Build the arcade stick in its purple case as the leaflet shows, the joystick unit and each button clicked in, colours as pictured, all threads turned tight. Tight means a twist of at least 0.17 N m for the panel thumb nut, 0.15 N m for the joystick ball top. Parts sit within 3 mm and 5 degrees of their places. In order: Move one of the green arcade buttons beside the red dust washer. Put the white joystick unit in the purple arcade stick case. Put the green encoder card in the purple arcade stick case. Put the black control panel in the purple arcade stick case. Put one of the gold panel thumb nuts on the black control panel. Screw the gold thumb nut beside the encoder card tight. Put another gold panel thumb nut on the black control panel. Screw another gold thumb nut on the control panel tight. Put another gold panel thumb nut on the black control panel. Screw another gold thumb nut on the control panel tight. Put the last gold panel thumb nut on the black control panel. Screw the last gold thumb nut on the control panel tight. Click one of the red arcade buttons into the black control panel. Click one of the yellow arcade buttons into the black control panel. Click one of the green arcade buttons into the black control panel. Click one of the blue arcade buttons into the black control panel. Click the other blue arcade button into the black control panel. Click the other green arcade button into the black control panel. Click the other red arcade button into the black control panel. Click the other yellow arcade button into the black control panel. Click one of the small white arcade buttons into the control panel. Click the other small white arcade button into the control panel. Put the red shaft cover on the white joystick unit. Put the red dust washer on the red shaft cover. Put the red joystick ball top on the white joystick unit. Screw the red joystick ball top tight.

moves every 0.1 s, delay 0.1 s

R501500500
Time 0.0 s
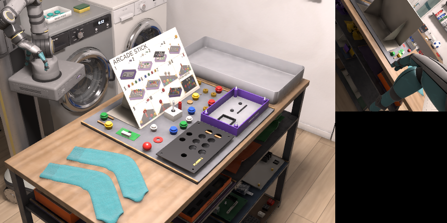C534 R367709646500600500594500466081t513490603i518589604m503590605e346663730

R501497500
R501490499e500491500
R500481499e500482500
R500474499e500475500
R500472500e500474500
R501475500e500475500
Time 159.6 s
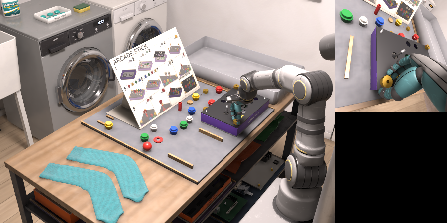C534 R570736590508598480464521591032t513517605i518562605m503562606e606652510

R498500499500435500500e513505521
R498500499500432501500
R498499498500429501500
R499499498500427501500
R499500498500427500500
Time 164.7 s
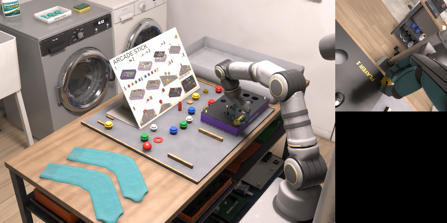C534 R571736590484598514575521437017t512523604i518553605m503553605e594663532

Rt501499500i500502500m500501500
Rt501498500i500503500m500502500
Rt501498500i500503500m500503500
Rt500495500i500505500m500507500
Rt500494500i500505500
Rt500496500
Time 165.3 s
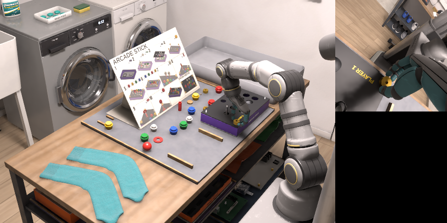C534 R571736589485598514572521434029t513518604i518559605m503559605e594663532

Rt500499500m501502500
hold
hold
R500500501500477500500m500501500e504495496
R501500502500454500500
R501499502500436500500
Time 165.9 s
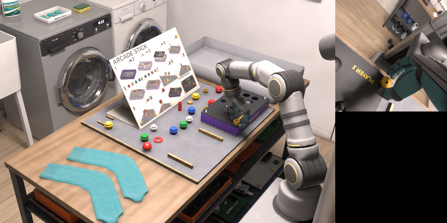C534 R571736590483598512580521444032t513517604i518561605m504561605e595662531

R500499502500432500500
R499499503500432500500
R499500503500432500500
R499500503500432500500
R499500502500432500500
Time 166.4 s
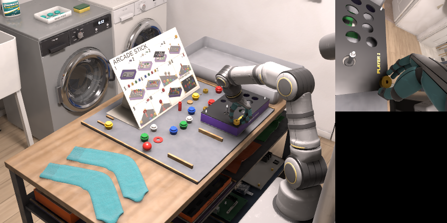C534 R571736590481598491589521540032t513517604i518561605m503562605e599655520

R498499501500432500500
R498499501500432500500
R497499501500433500500
R498500501500434500500
R498500501500436500500
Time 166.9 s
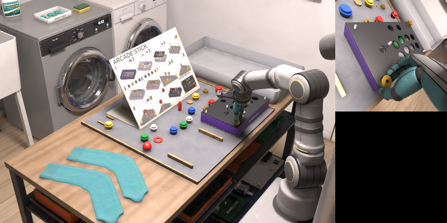C534 R571736590498598479511521597032t513517604i518561605m503562605e605652511

R498500500500437500500
R498500500500436500500
R498500499500433501500e513506520
R498500499500432501500
R498499498500431501500
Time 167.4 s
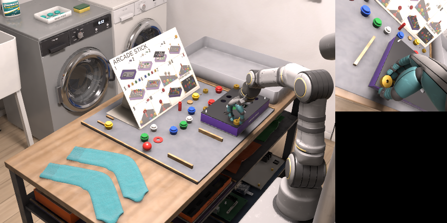C534 R570736590517598486425522563032t513517604i518561605m503562605e609653516

R498499498500431501500
R499500498500431501500
R501501498500431500500e512520537
R501501498500432500500
R502500498500432500500
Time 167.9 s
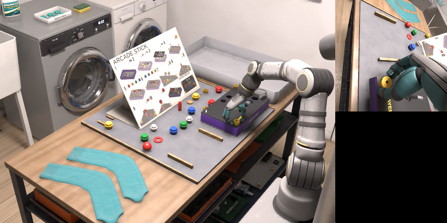C534 R570736589519598507408521466032t513517604i518561605m503562605e614661532

R502500499500432500500
R502500499500432500500
R502500499500432500500
R502500500500432499500
R502500500500433499500t500501500m500499500
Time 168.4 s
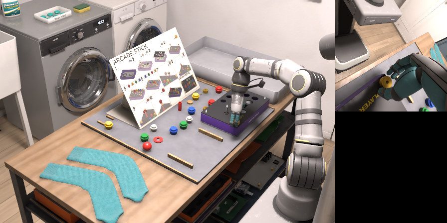C534 R571736589503598521483521404032t513517604i518561605m503562605e611669542

R501500500500449499500t500505500i500496500m500496500
R500499500500471500500
Rm500496500
Rt500504500i500496500m500496500
R500500500t500504500m500496500
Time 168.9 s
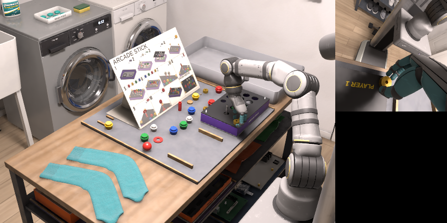C534 R571736589492598519538521410024t513521604i518557605m504558605e609669543

Rt500499500i500497500m500496500
Rt500502499i500501500m500501500
Rt500506499i500498500m500500499
Rt501511498i500496499m500499499
R500500500500501500500
R499500499500517500500
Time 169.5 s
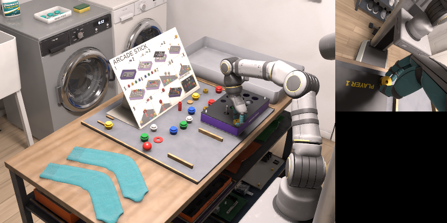C534 R571736589492598520537521410018t513523604i518554605m504554604e609669543

R499500499500539500500i499496499
R498500499500559500500t501509497
R498501500500567500500t501506498i500498499m500501500
R497501500499569500500t502505499
R498500501499569501500
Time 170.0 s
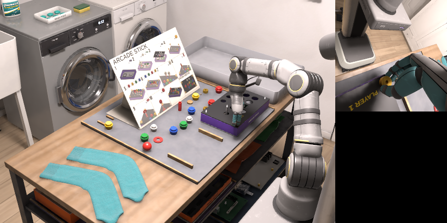C534 R571736589508598520463522410018t512523604i518554605m504554604e612666539

R498500501500569501500i500499500
R498500502500569500500
R498500502500569500500
R499500502500570501500t503505499
R500501502500570501500
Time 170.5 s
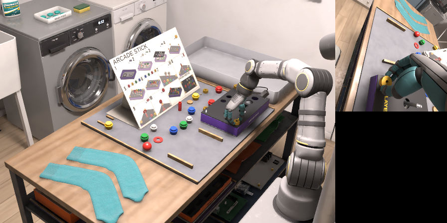C534 R570736590521598503403521487019t512523604i518555605m504555604e612658527

R500501503500570501500t503506499i499496499m500499500
R500501503500569500500m500498500
R501500503500569500500
R502501502500567500500t503507499
R502501502501565500500t503508498i500495499
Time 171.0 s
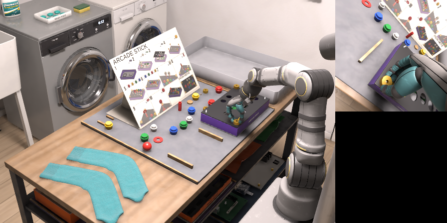C534 R570736590513598483440522577018t512524604i517555605m503554604e607652513

R502501501501564500500t503509498i500493499m500497500
R502501501501564500500
R502501501501566500500t502509498i499492498m500497499
R502501500501567499500
R502501500500569499500
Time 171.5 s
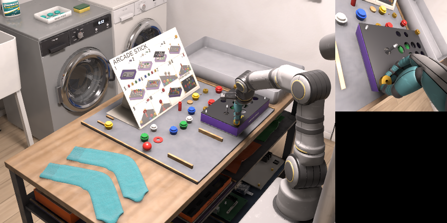C534 R571736590491598480540522589017t513525604i517555605m503554605e603652512

R503501499500569499500e489509526
R502501499500569499500
R502501498501569499500t502505499i500495499m500499500
R501502498500569499500
R501501498500569499500
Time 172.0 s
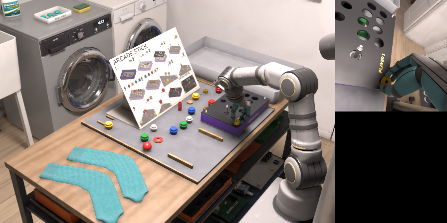C534 R571736590479598496596522520017t513524604i518555605m503553605e598657523

R500502498499569499500
R500501498500569499500
R499501498500558499500t501504499i500498499e496514520
R500501499500537500500t500501500i500499500
R500501500499516500500t500499500i500501500m500501500
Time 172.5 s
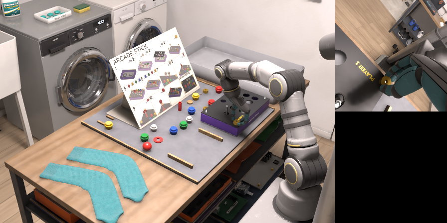C534 R571736590484598514573521435019t512523605i518555605m503553605e594663532

R500501500t500499500i500502500m500502500
Rt501498500i500503500m500503500
Rt501498500i500503500m500504500
Rt501494500i500506500m500506500
hold
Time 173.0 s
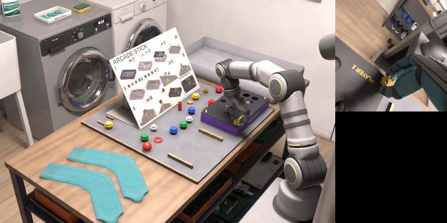C534 R571736589485598514572521434026t513519605i518558605m503557605e594663533

Rt500497500i500503500m500504501
hold
hold
hold
R501500501500477500500t500501500
R501500502500454500500
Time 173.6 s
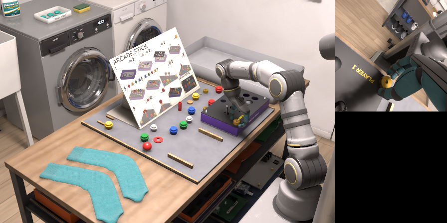C534 R571736590484598513575521437032t513516605i518561605m503561606e594663533

R501500502500436500500
R500499502500432500500
R500499503500432500500
R499499503500432500500
R499500503500432500500
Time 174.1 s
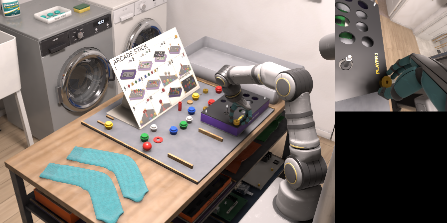C534 R571736590481598491589521540032t513517605i518561605m503561606e598656522

R499500502500432500500
R498500501500432500500
R497499501500432500500
R497499501500433500500
R497499501500434500500
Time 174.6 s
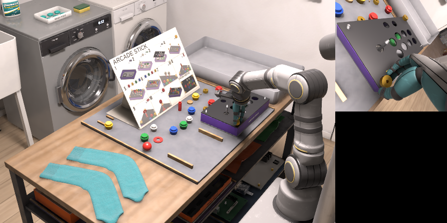C534 R570736590496598479521521595032t513517605i518561605m503561606e604652511

R498500501500436500500
R498500500500436501500
R499500500500436501500
R498500499500434501500e514505520
R498500499500432500500
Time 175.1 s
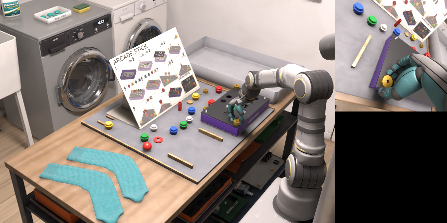C534 R570736590515598485432521571032t513517605i518561605m503561606e607652514

R498500498500431500500
R499499498500431501500
R500500498500431501500
R501500498500431501500
R501501498500431500500
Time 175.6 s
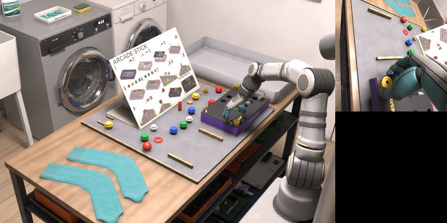C534 R570736589519598507408521466032t513517605i518561605m503561606e613659528

R501500498500432500500
R501500498500432499500
R502500499500432500500e495520525
R502500499500432500500
R503500500500432500500
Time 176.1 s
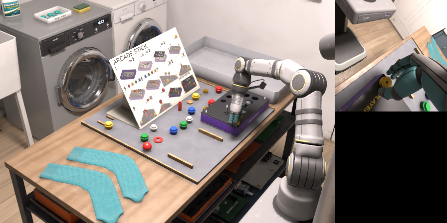C534 R571736589503598521483521404032t513517605i518561605m503561606e612668541

R502500501500433499500t500502500i500499500m500498500
R501500501500449499500t500506500i500495500m500494500
R500500501500472500500
R500500500500491500500t500505500i500495500m500494500
Rt500505500i500495500m500496500
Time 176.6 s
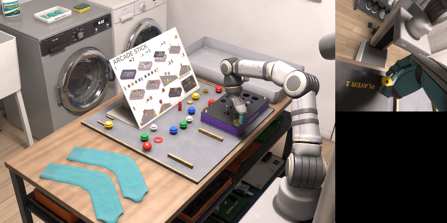C534 R571736589492598519537521410021t513522605i518556605m503555606e609670543

Rt500504499i500498499m500499499
Rt500508498i500496499m500499499
Rt500511496i500495498m500498498
R500499500500501500500
R500499499500517500500t501511497i499493498m500496499
R499500499500539500500
R498500499500558500500
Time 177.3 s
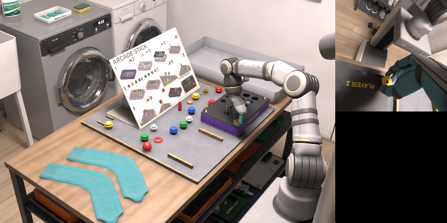C534 R571736589494598520528521406018t512523604i518555605m503553604e610669543

R498500500500567500500m500498500
R497500500500569500500
R497500501500569500500
R498500501500569500500
R498500502500569500500
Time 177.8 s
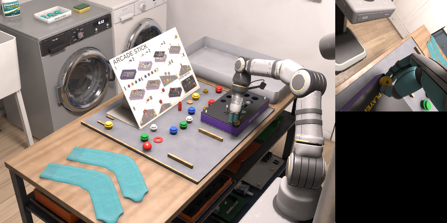C534 R570736589514598516436521426018t512523604i517554605m503553605e613663536

R499500502500569501500
R499500503500568501500t504512497
R500500503500568500500
R500500503500569500500
R501500503501569500500
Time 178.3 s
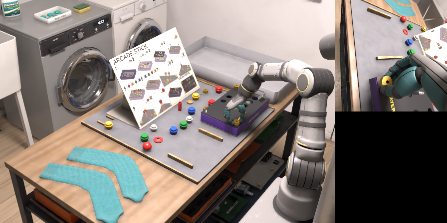C534 R570736590521598496404521517018t512524604i517555605m503553605e611655521

R501500502501569500500
R502500502500567500500
R502500501500565500500
R502500501500563500500
R502500501501564499500
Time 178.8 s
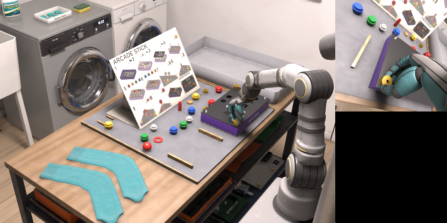C534 R571736590505598479474522594017t513524604i518556605m503553605e606652511

R502500501501565499500
R502500500501567499500
R502500500501568499500
R502500500500569499500e489510526
R502500499500569499500
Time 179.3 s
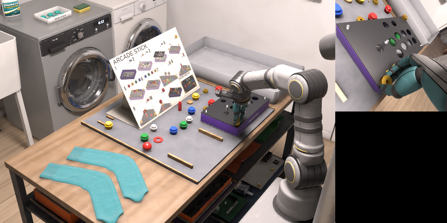C534 R571736590487598483558521578017t513524604i518556605m503553605e601654516

R502500499500568499500
R502501498500568499500
R501501498500568500500
R501501498500568500500
R500500498500568500500
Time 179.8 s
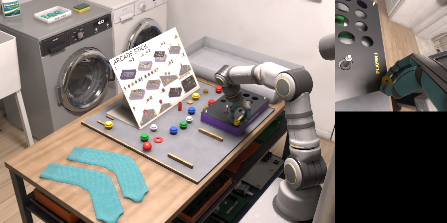C534 R571736590479598502597521489017t513524604i517555605m503553605e595660528

R500500498500558499500t501506499i500496499m500499499
R500500499500536499500t500501500i500499500m501500500
R500500500500515500500t500499500i500501500m500501500
Rt501499500i500502500m500502500
Rt501499500i500503500m499503500
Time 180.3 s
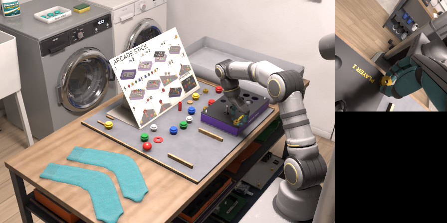C534 R571736589485598514572521434020t512522605i518555605m503553605e593663532

Rt501498500i500504500m500503500
Rt500495499i500505500m500507500
R500500500t500495500
Rt500497500
R500500500
